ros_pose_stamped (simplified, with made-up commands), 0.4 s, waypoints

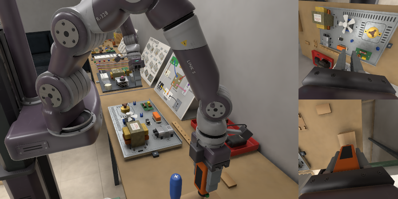R 371 -396 134, -1 0 -100, 4 -100 0, 46. L 362 221 164, 0 -42 -91, 0 91 -42, 19. Base. Camera 119 -731 568, 27 85 -45, 95 -31 -3
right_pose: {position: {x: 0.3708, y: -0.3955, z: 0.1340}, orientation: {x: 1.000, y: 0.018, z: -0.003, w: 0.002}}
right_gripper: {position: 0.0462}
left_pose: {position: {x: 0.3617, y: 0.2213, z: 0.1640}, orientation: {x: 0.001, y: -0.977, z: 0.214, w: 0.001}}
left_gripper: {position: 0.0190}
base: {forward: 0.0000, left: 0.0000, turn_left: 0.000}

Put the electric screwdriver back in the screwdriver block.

right_pose: {position: {x: 0.3707, y: -0.3951, z: 0.1341}, orientation: {x: 1.000, y: 0.018, z: -0.004, w: 0.002}}
right_gripper: {position: 0.0802}
left_pose: {position: {x: 0.3616, y: 0.2214, z: 0.1641}, orientation: {x: 0.001, y: -0.977, z: 0.214, w: 0.002}}
left_gripper: {position: 0.0675}
base: {forward: -0.0002, left: 0.0000, turn_left: 0.000}
